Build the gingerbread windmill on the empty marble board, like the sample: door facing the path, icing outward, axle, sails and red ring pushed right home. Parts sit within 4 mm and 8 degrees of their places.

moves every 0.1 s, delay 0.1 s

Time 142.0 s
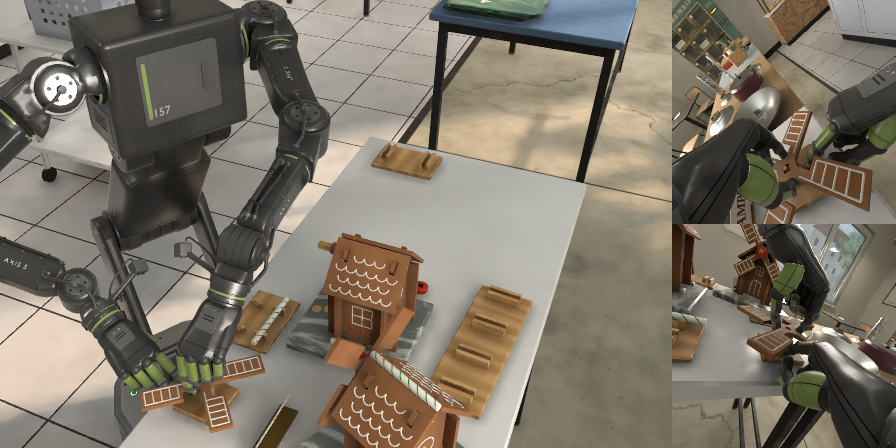C537 R426739460547588489552462423000t533578594i530612621m506541564r490538559l478538554e321681501 L444724449496600495544507589016t515475624i515432626m506456570r490460562l479460556e482664543

Lt501485497i502518495m500500497l500500498
R499506502i496489504 Lt501487497i502517495m500500497r500499497l500500498
R498508502i497488504 L501498502t502485496i503518494m500500497l500500498
R498508502 L501497502t502483496i503520494r500499498
Ri496487504 L501495502t502482495i503521493m500499498r499499498l500499499
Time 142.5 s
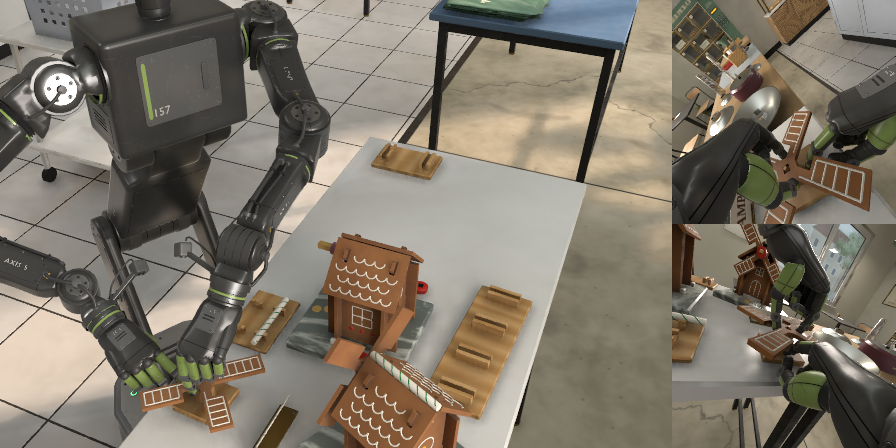C537 R426739460547587488552462423000t533578594i529612620m506541564r490538559l478538554e321681501 L444724449496600495544507589016t515475624i515432626m506456565r490459558l479459552e482664543

L500493501l500499499
Ri495486504 L500491501r499499499
L500488501
Ri495486505 L500487502
L500489502
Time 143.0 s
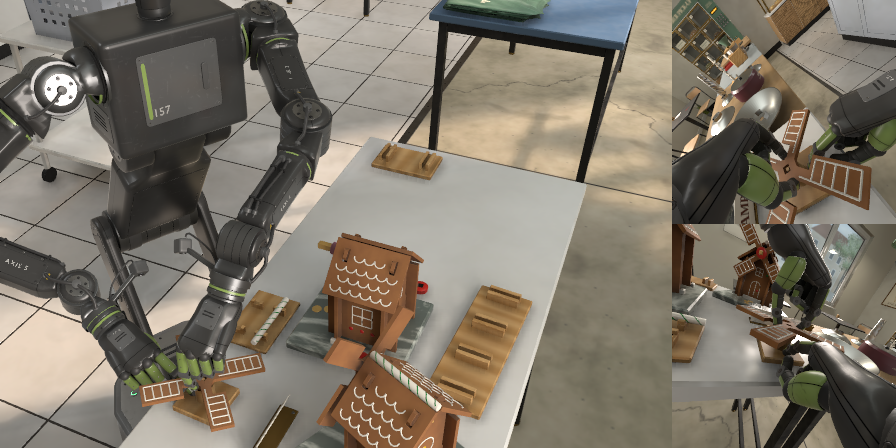C537 R427739460548587488551461424000t533578594i529611620m506541564r490538559l478538554e321682501 L444722449496600495544507589017t515476624i515433625m506455563r490458556l478458551e483662543

Ri495485505
hold
hold
R497500502 L500497501t501477494i504523493r500499500
R495491503i495484505 L501493501t503468488i506532487
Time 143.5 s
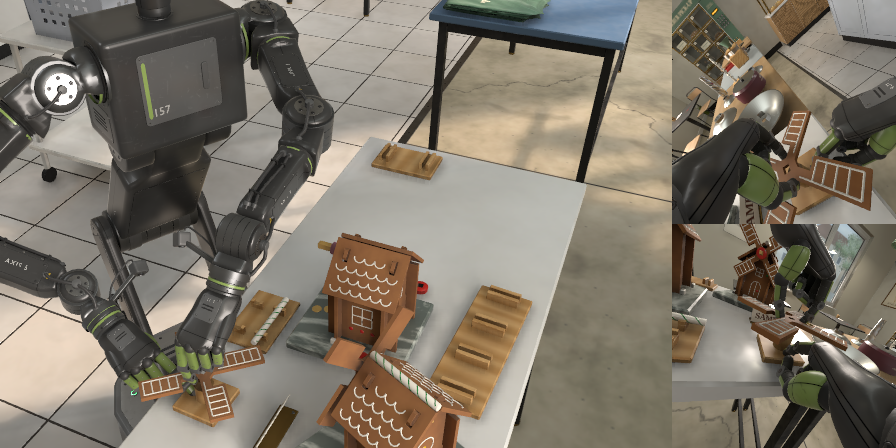C537 R427739460548587488551461424000t533578594i529612621m506541564r490538559l478538554e321682501 L444719449496600495544507589017t515476624i515433625m506455563r490458556l478458551e484661543

R490479504i496485504 L501489501t503467488i506533486
R483468505i498488503 L500487502t503466487i506534485
R480459506i501501500 L499485503498501497500
R479455506500501503500i504512497 L499484503496502493500
R480455504499503509500i504514496 L498485503494504489500
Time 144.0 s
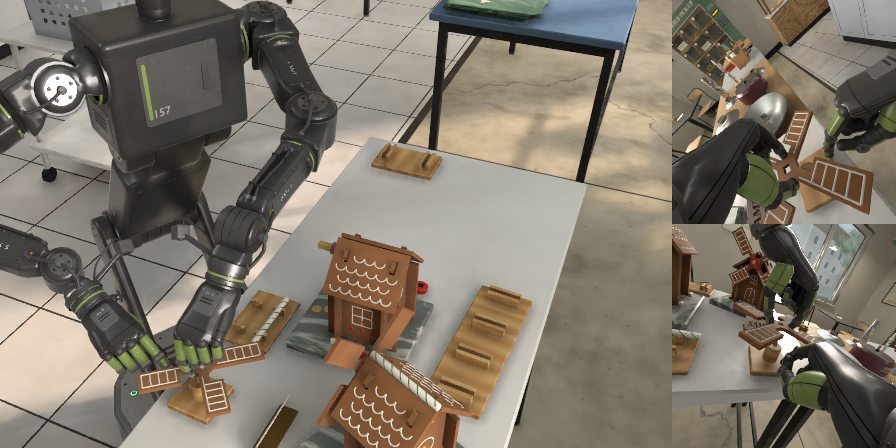C537 R420727461546588490552464423000t533578594i525595626m506541564r490538559l478538554e314668500 L444714449497600494545507589016t514475624i516434625m506455563r490457556l478458551e485658543

R482456502498504514500 L499487503492506486500e502491500
R484458496498505517500i501504498 L499487503492506485500e501494500
R485460489498505518500 L498487503492506484500e500498501
R488465481498504518500 L497488503491507484500e499498499
R492471475498504516500 L497488503491507484500e499501500
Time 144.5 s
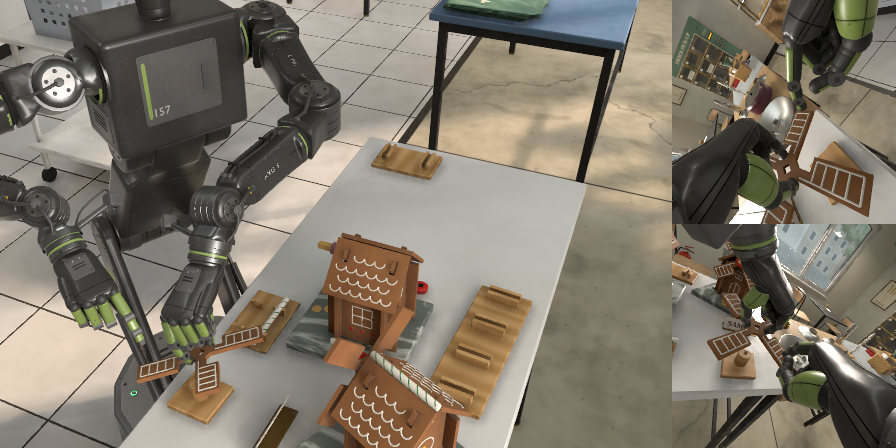C537 R409704460521596484554474420000t533578594i529609622m506541564r490538559l478538554e311652500 L444707449521596480555505583016t514475624i516434626m506455563r490457556l478458551e487654543

R494478480499503513500 L499488503491506484500
R495484489499502509500 L498488503491506484500e499499500
R497490497 L498488503492506484500e497501499
L498489504492506486500
L499491503494505489500t505466487
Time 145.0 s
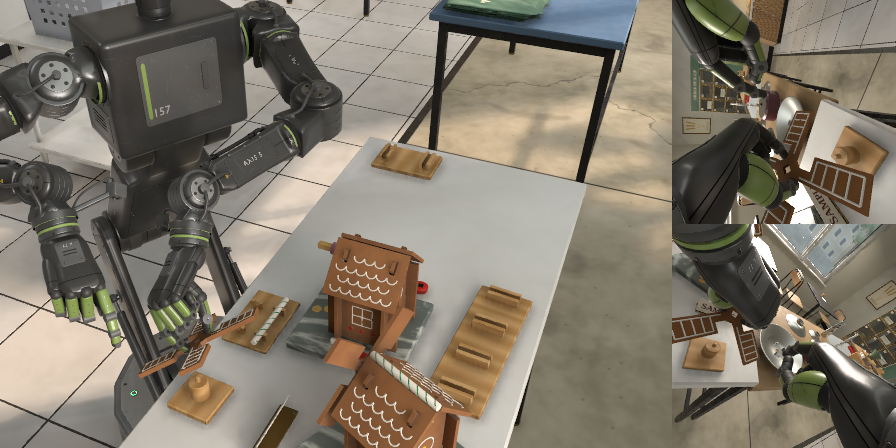C537 R405694451501598481554484418000t533578594i529609621m506541564r490538559l478538554e316656495 L444701449545581462566500575016t514475624i516434626m506455563r490457556l478458551e488653543

L500494503496503492500e498501499
L500497502498501496500e497504499
R501499501
hold
R501499502500500501500
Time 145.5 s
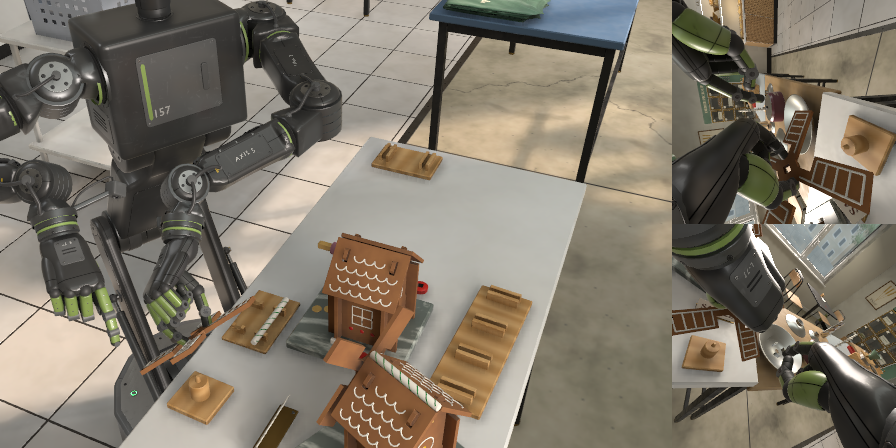C537 R405694451501598481554483418000t533578594i529609621m506541564r490538559l478538554e316656495 L444698449552572454569496572016t515475624i516434626m506455563r490457556l478458551e488653543

R500499502
R500499501500500500500
hold
B500499501
B500495508
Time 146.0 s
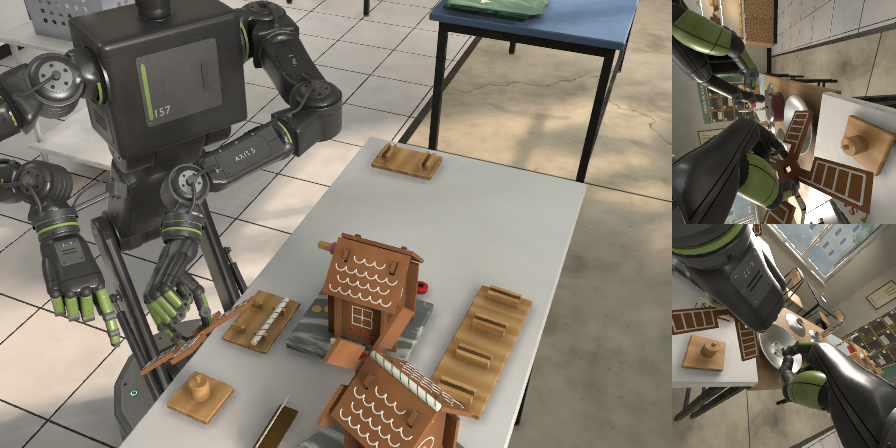C537 R405694451500598481554484417000t533578594i529609621m506541564r490538559l478538554e316656495 L444698449552572454569496572016t515475624i516434626m506455563r490457556l478458551e488653543

B501486520
B501476535
R498500499 B502467548
B503459559
Lt504473491i503527490m500499499r500499499 B504453567
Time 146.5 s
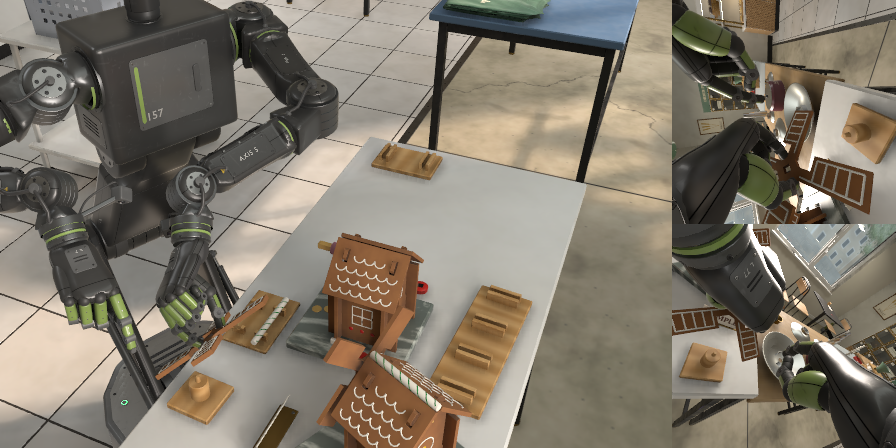C537 R412694445502598481562484423000t533578594i529609621m506541564r490538559l478537554e318656480 L450698448556572459562496579016t515475624i516434626m506455563r490457556l478458551e484653544

Lt503481495i502519495l500499499 B505450572
Lt502484496i502516496l500500499 B505450574
B505452571
Li503518495 B504454567
B504460558
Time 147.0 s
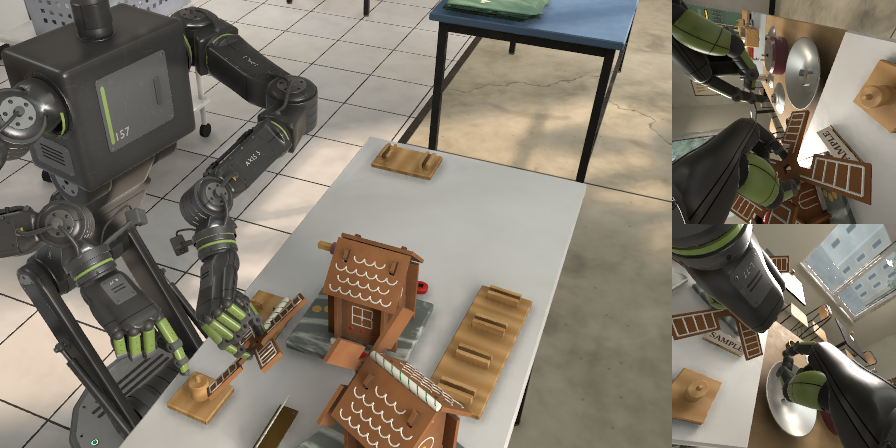C537 R433694431508598483581484444000t533578594i529609621m506541564r490538559l478538554e337657435 L470699444565572477537496593017t517476624i515433626m506454562r490456556l478458550e475653548

B503467548
B502476535
B500486522
hold
hold
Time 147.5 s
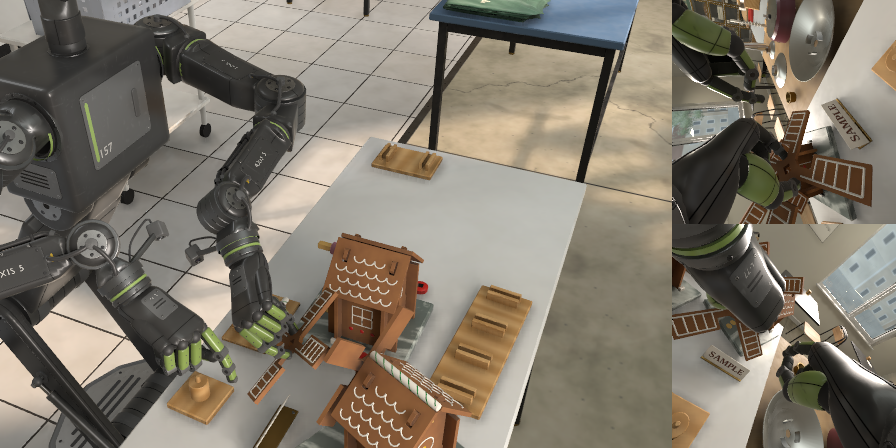C537 R445694427510598484588484456000t533578594i529609621m506541564r490538559l478538554e347657420 L480699445568572487523496597017t517476624i515433626m506454562r490456556l478458550e471653549

Lt500483496
L499499500
hold
hold
hold
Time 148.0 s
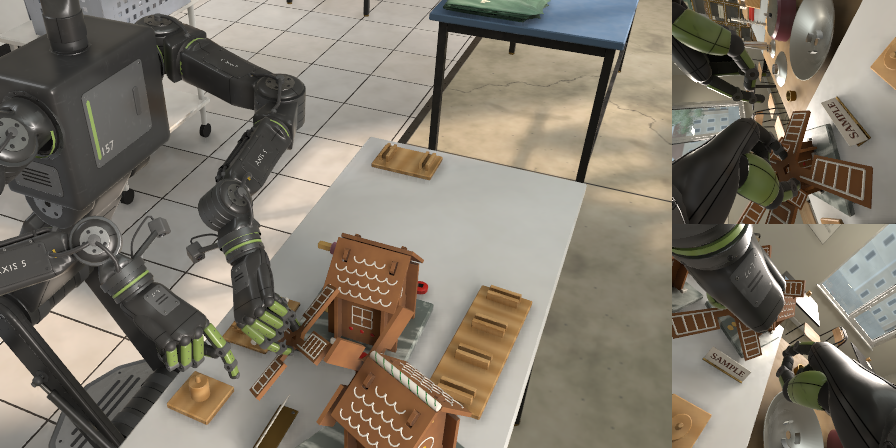C537 R445694428510598484588484456000t533578594i529609621m506541564r490538559l478537554e346657421 L480698446568572487523496597017t516476624i515433626m506454562r490456556l478458550e471653549

hold
hold
hold
R502492503502500500500 L498493504499501498500
R507484506504500501500 L497488509498502495500
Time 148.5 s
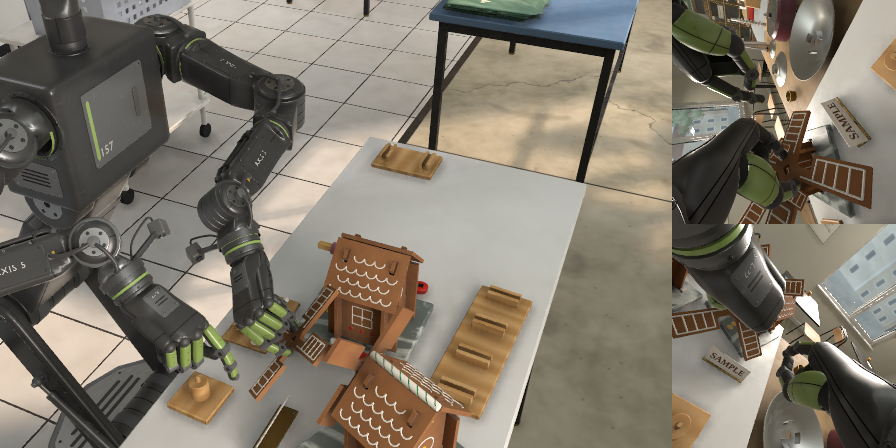C537 R445694428510598484588484456000t533578594i529609621m506541564r490538559l478538554e346657421 L480698446568572487523496597017t516476624i515433626m506454562r490456556l478458550e471653549

R518478512506500501500 L496487522496503491500t499483496l501500501e513505519
R530476517508499501500 L496489534495504488500e518513530
R539477522510499502500 L496493542494504486500t500481495i503519494
R542479523511499502500 L496496545494504485500t501478494i503522493
R542482523511499502500 L495500545494505484500t502475492i504525491
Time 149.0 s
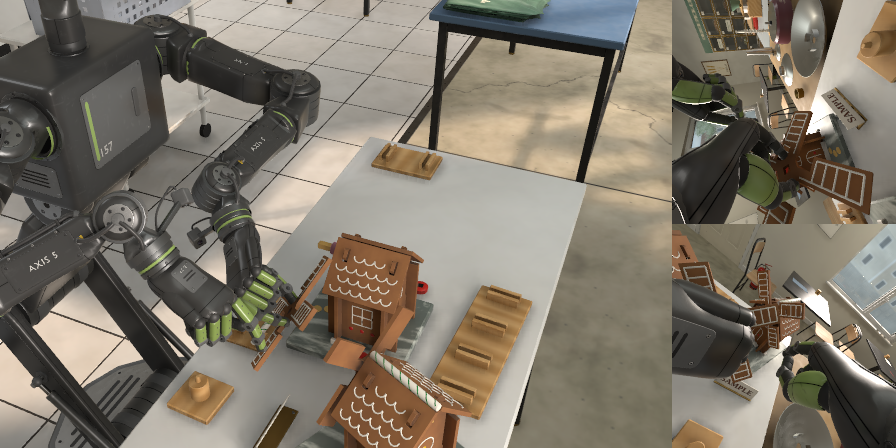C537 R457684434508600497589492455000t533578594i529609621m506541564r490538559l478537554e365664420 L478693458579558477529498596017t514476624i515433626m506454562r490456556l478458551e478656561

R541484522510499502500 L495502544495505484500t503471490i505528489
R542487522510499501500 L495505545495505485500t504468488i506531487e510510538
R543489524511500501500 L497505545494505485500t504466487i506534485e508510540
R543491525511500501500 L500506545494505485500
R543493526510499501500 L502507544494505485500
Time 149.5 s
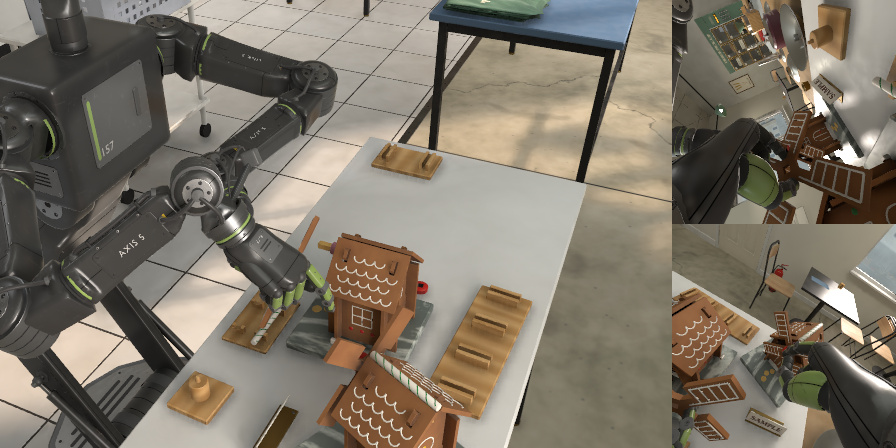C537 R483676449503598521590506457000t533578594i529609621m506541564r490538559l478537554e399666429 L477694483589527463539499592016t515475624i515433626m506454562r490456556l478458551e485664587

R543496526510499501500 L505508542494504485500
R541499527510500501500 L509507536495504486500e498507542
R540504529511500501500 L511505523496503489500t503470489i505531487e498502530
R538508530511499501500 L512502509497502493500t502478493i503523492
R532515529510499501500 L508501502t502483495i503519494l500500499
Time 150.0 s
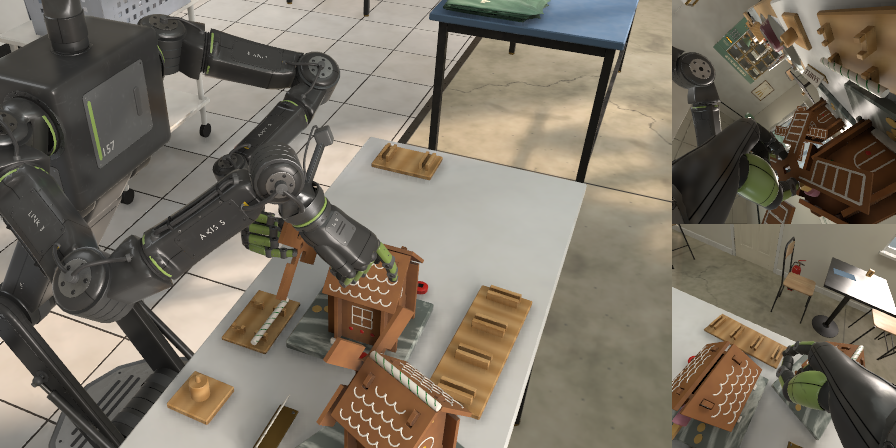C537 R504675462500592538590517460000t533578594i529609621m506541564r490538559l478538554e416664440 L480696500589503455545497589016t515475624i515433626m506454562r490456556l478458551e485668605

R524521527509500501500 L503500500500500499500t501484496i503517495
R513521521508500500500
R504515513505500500500 L498498500l500500501
R499508506
hold
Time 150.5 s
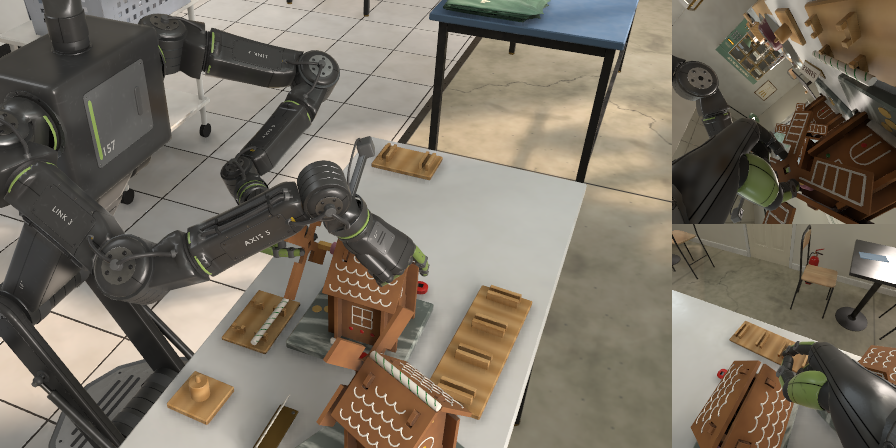C537 R516684475497585552590525465000t533578594i529609621m506541564r490538559l478538554e424667450 L483697501589501454546497589018t515477624i515434626m506454562r490456555l478458550e484668607

hold
hold
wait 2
L499499499
R498498500
hold
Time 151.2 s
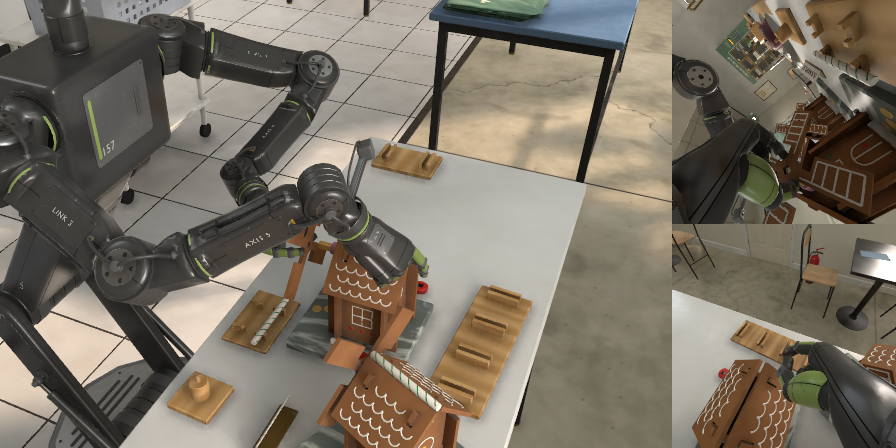C537 R515685476497585552590525465000t533578594i529609621m506541564r490538559l478538554e424668450 L483697500589500455545497589018t515477624i515434626m506454562r490456556l478458551e484668606

hold
hold
R497502505501500500500 L505498502498500500500
R495505510501499500500e498503499 L511498503496500500500
R494507513501499500500 L510499502496500500500
R494506513501499500500 L506499500
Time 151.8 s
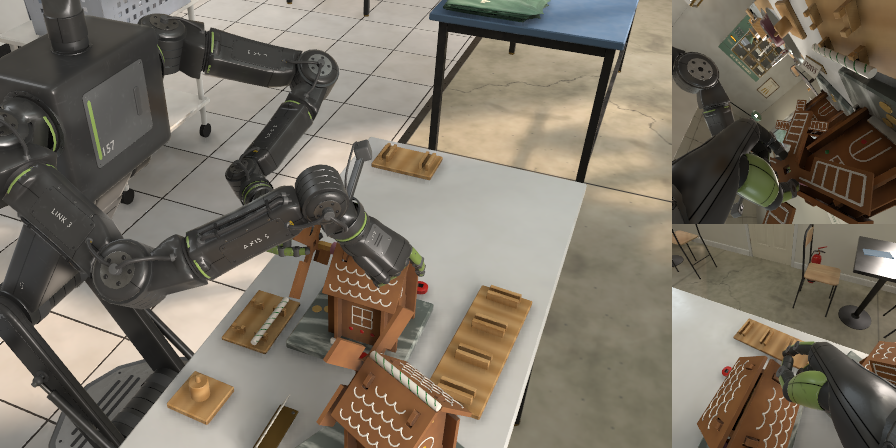C537 R514687479496584553591525466000t533578594i529609621m506541564r490538559l478538554e423669449 L486697501589499454546501589018t515477624i515434626m506454562r490456556l478458551e484668609

R494504510 L504499499
R494501505 L504499499t502482496i502516496
R495499502 L503499498
L504499498
L504499498
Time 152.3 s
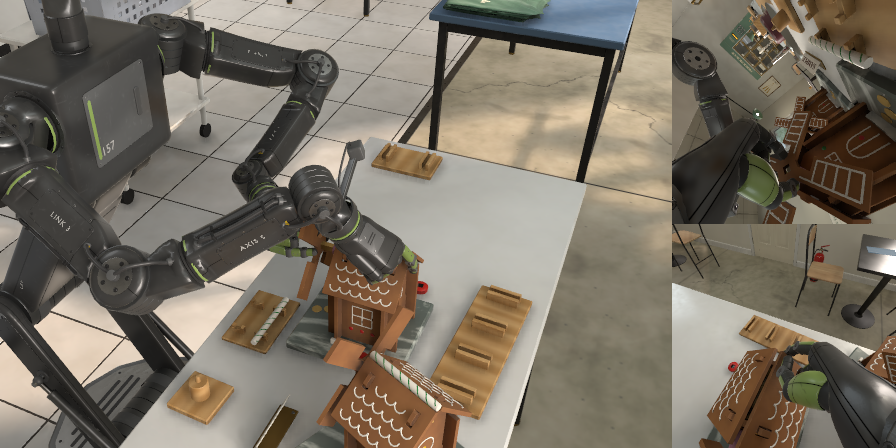C537 R512688482496584554591526466000t533578594i529609621m506541564r490538559l478538554e422671449 L489697500589499454546501589017t515476624i515433626m506454562r490456556l478458551e484668609

L505499498
L504499497
L504499498
L503499499t502480494i503521493
Lt503477493i504524491
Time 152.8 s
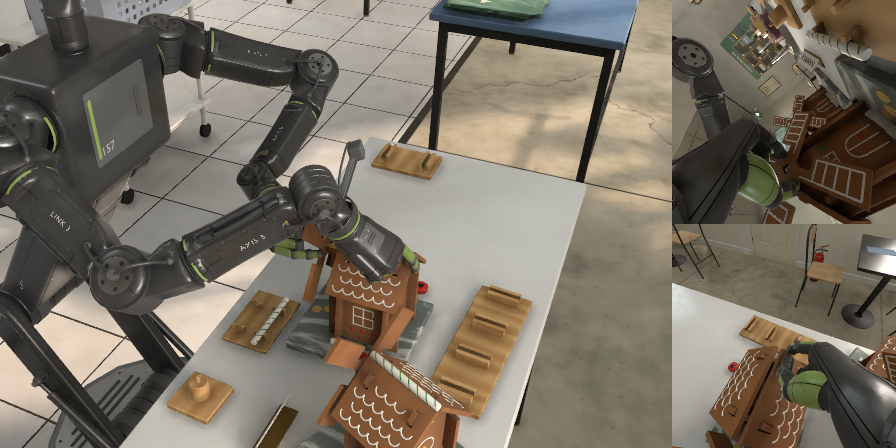C537 R512688482496584554591526466000t533578594i529612620m506541564r490538559l478537554e422671449 L491697499589499454546501589017t515476624i515433626m506454562r490456556l478458551e484668609

Ri500497502 Lt503474492i505527490
Ri500496502 L502499500t503470490i505529489
Lt504465487i505533486
R498500501 Li502533485
R497500502 L501499500501500500500t507466487
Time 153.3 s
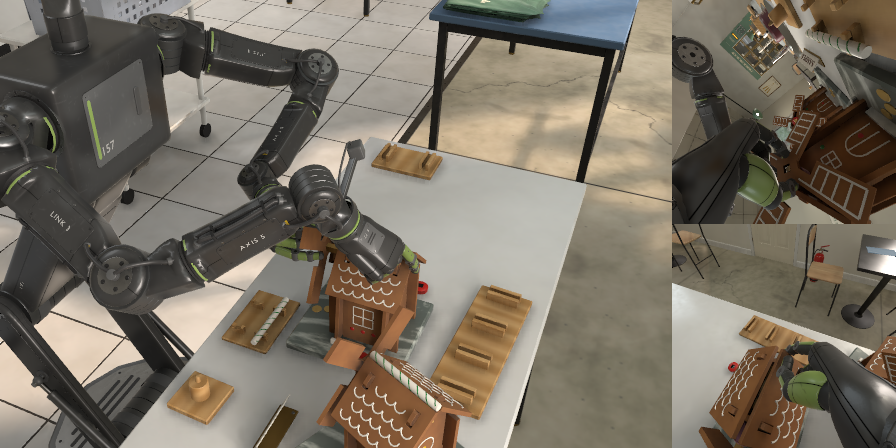C537 R512688482496584554591526466000t533578594i529612621m506541564r490538559l478538554e422671449 L491697499589499454546501589016t513475624i516434626m506454562r490456556l478458551e484668609

Ri499495502 L503498499501500501500
R497499501 L506498498502500502500
L508498497503499502500e503491496
Ri500494502 L509498497503499502500e504488496
L508498497
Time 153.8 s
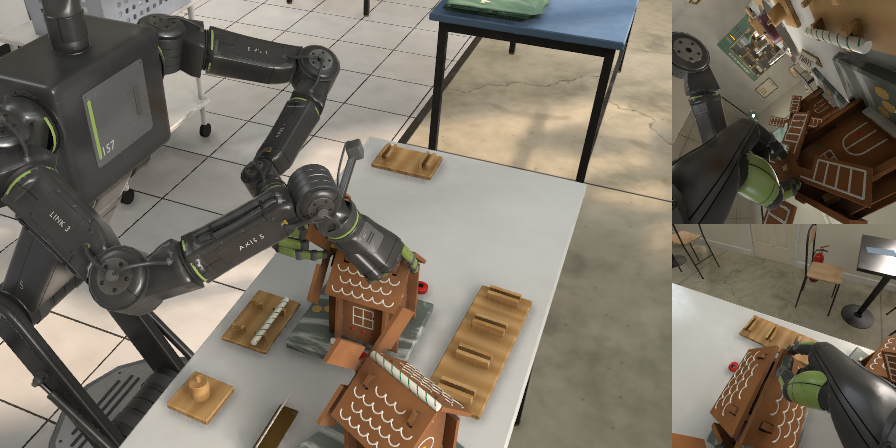C537 R512688482496584554591525466000t533578594i529613621m506541564r490538559l478538554e422672449 L493697498589503454546499589016t516475624i515434625m506454562r490456556l478458551e485666608

Ri500493502 L508499497
Ri499492502 L506499498
hold
L500499501
Ri499493503 L498499501t502466487
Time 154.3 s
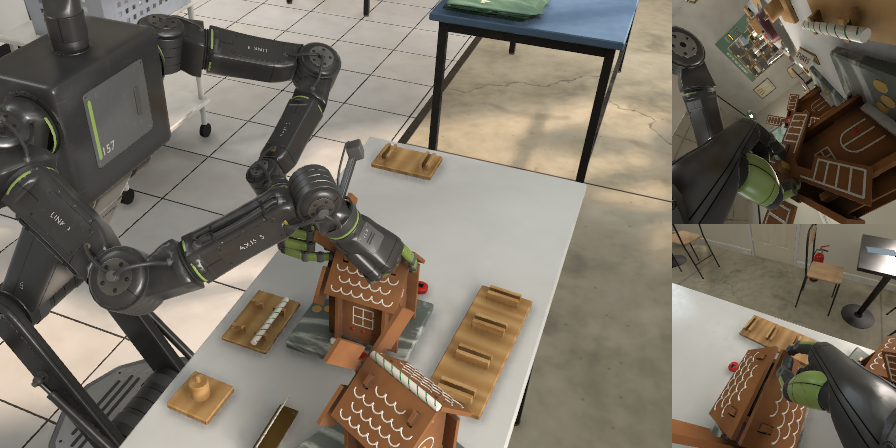C537 R512688482496584554591526466000t533578594i529609621m506541564r490538559l478538554e422672449 L496697497589504454546499589016t516475624i515434625m506454562r490456556l478458551e485664607

Ri500495502 L498499501
hold
hold
Lt502471490i505529489
Ri500497501 Lt501487497i502513497
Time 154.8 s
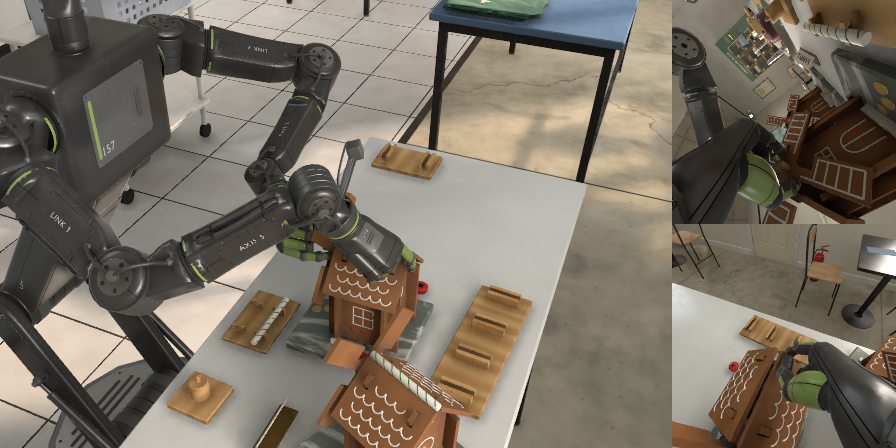C537 R512688482496584554591526466000t533578594i529607622m506541564r490538559l478537554e422672449 L495697497589504455545499589016t516475624i515434626m506454562r490456556l478458551e485664607

Ri500498501 Lt500501500i499500500
Lt501503500i498498500
Ri500498501 Lt501504500i499496500
Ri500499501 Lt500508500i499490499m500501504r500502503l501502502
Lm500501506r500501503l500501503
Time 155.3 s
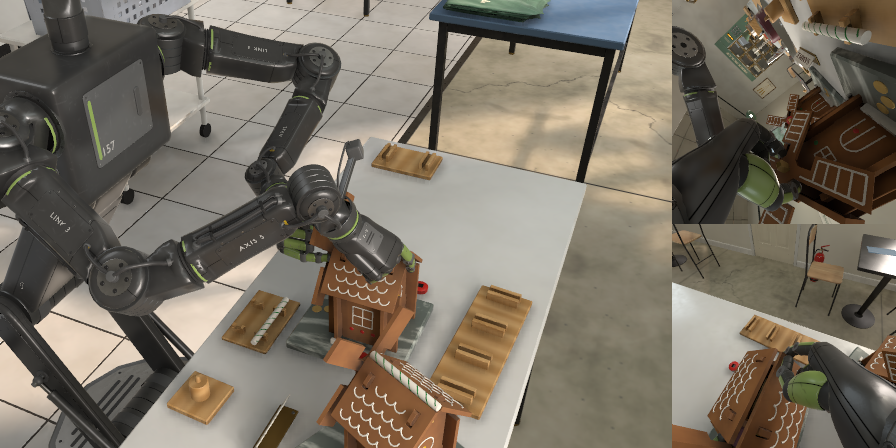C537 R512688482496584554591526467000t533578594i529607623m506541564r490538559l478538554e421672449 L495697497589504455545499589022t516479624i515430626m506454562r490456556l478458551e485664607

Lt499504500i500495499r500501505l501502506
R499499500 L498499501m500500506r500501503l500500504
R504497498i499500500 L497499502t499500500m500500505r500503504
R511493495i499501499 L495499505t499499500m500501505r500501504l501500502
R513480494i500502499 L488499508m500501503r500501504l501500502
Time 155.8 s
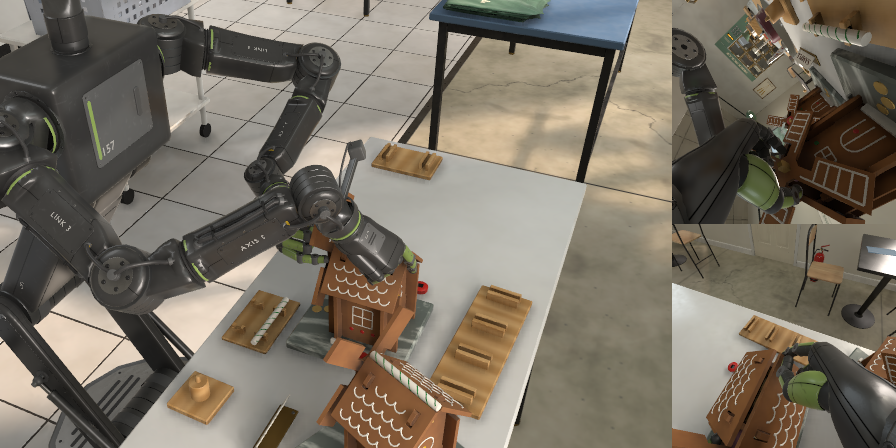C537 R513688481496584554591526467000t533578594i528607623m506541564r490538559l478538554e422671449 L495697498589504455545499589030t515484624i515423625m506456571r490460562l478460557e485664608

R510466494 L481498511t500499500r500500502
R495465485499499499500 L481490509501497504500m500500501r500500502l500500501
R478473472498498499500 L486481506503493509500e504486491
R465483462497498499500 L491474501504490511500l500501501e507478485
R459491461497498498500 L496471499504489512500e506475483
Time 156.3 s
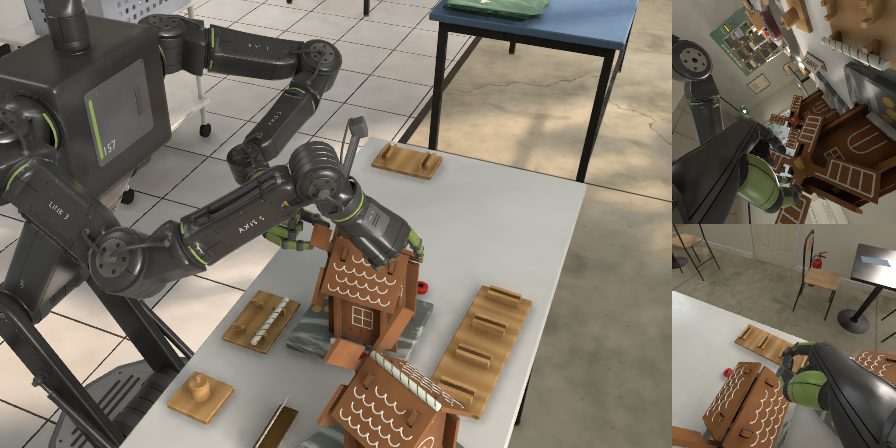C537 R511674472496585552592524468000t533578594i529609622m506541564r490538559l478538554e424663447 L488692502591513461539500592029t515483624i515423625m506456574r490460566l478460559e485662608

R456496463498498498500 L500470498504489513500
R456497466498498499500 L502470498504489514500
R457498467497498499500 L503470499504488514500
R459498468498498499500 L505471500504488514500
R467499475498498499500 L507472499504489514500e499471486
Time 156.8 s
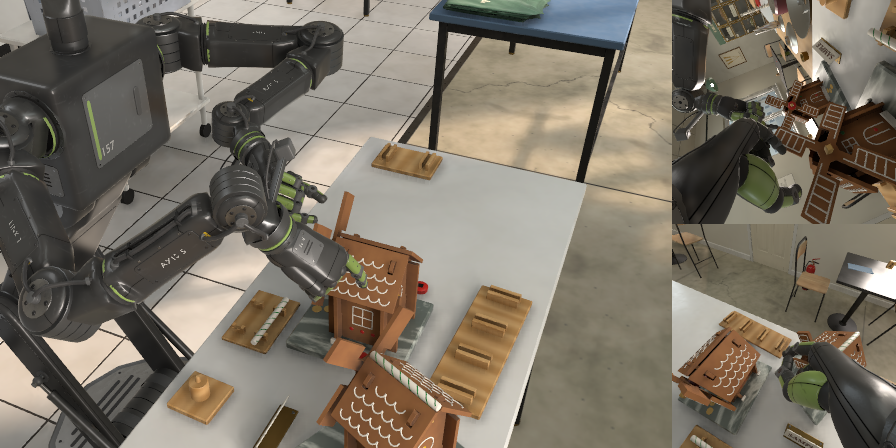C537 R488672452498588547593519469000t533578594i529609622m506541564r490538559l478538554e404667432 L488677502591538482519501598029t515483624i515423625m506456574r490460566l478461560e488648599

R476499482 L509471498504489514500
R488498492499499500500 L510473498504489513500
R496498498 L513476499504489512500
L513485500503491510500
L510494501501494507500
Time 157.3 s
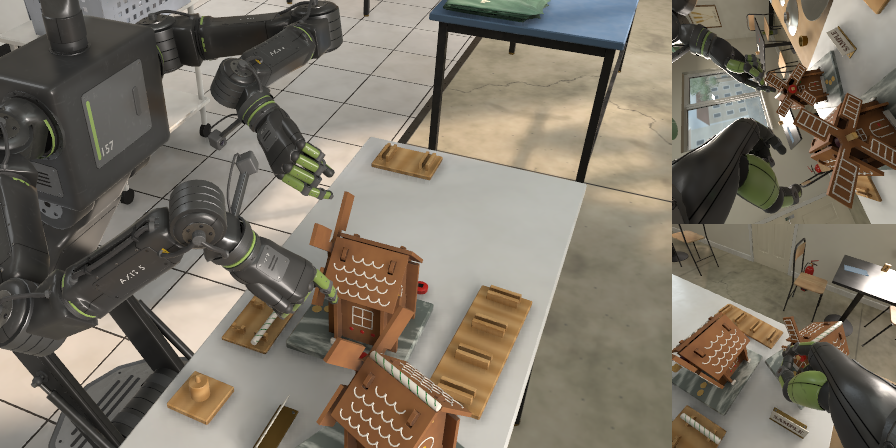C537 R479672445498589546594517471000t533578594i529609622m506541564r490538559l478538554e394668427 L494664501581559503499496600029t515483624i515423625m506456574r490460566l478461560e487635593

L506499501500497504500
hold
hold
hold
hold
hold
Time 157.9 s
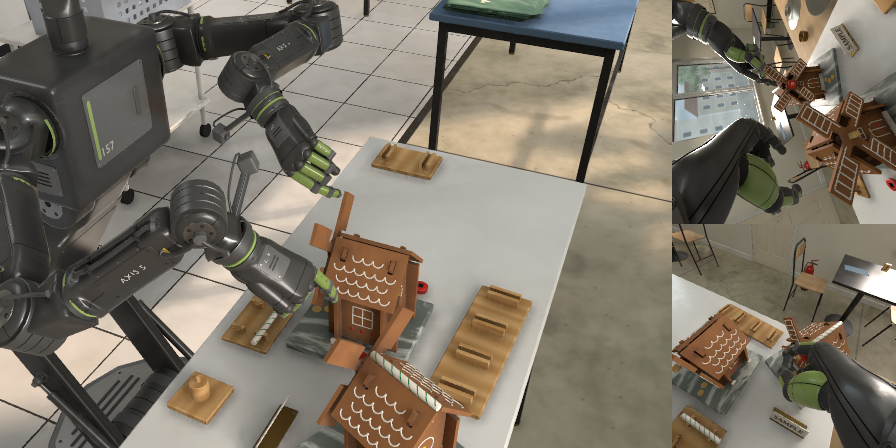C537 R479672445497589546594518471000t533578594i529609622m506541564r490538559l478538554e394668427 L496664501577563507495495600029t515483624i515423625m506456574r490460566l478461560e487634592

R500499502 L500500503
R500499503
hold
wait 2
B501502500
B506512499
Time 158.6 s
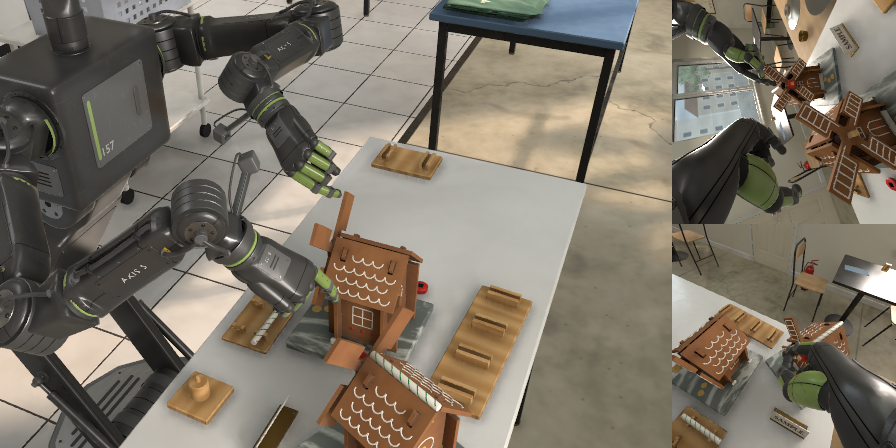C537 R480672445497589546594518471000t533578594i529609622m506541564r490538559l478538554e394668427 L496664501577563507495495600029t515483624i515423625m506456574r490460566l478461560e487634592

B512526498
B518539497
B521545497
B520543497
B516534497
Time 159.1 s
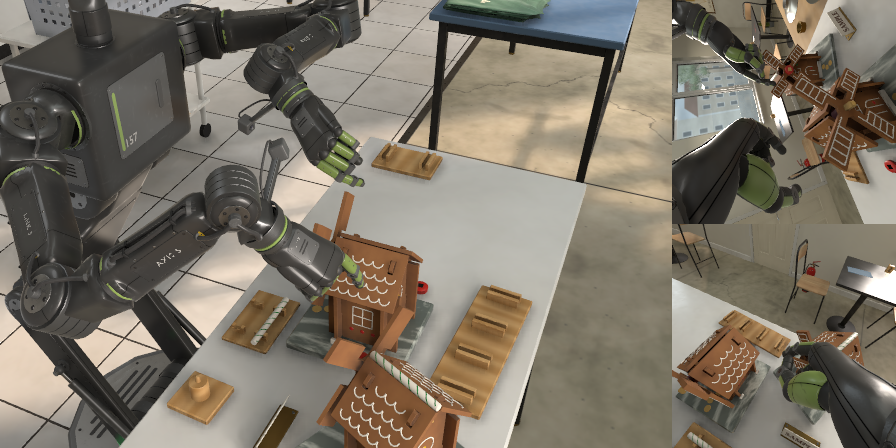C537 R492672455498589546594518470000t533578594i529609622m506541564r490538559l478538554e407668438 L508664511577563506496495600029t515483624i515423625m506456574r490460566l478461560e500634603

B509521498
R491498493501500499500
hold
hold
hold
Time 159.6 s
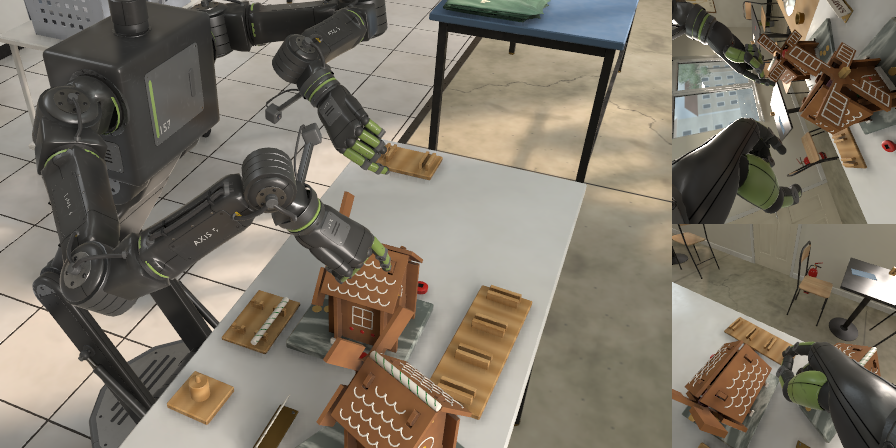C537 R498672461498589546594518470000t533578594i529609622m506541564r490538559l478538554e412668445 L515664518577563505497495600029t515483624i515423625m506456574r490460566l478461560e508634608

hold
hold
hold
L497498500
hold
